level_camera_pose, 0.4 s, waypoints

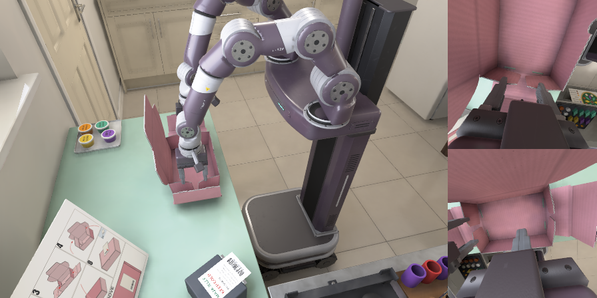R -147 687 834, -11 99 -8, -19 5 98, 0. L -124 747 667, -2 100 -1, 98 2 18, 63. Base. Camera 833, -2 68 73, 100 3 0
R463672458489599492481505598000 L469687417498600499598502518063 B500500500

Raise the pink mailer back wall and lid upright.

R459661479464592484480508598015 L470690417500600500598500518065
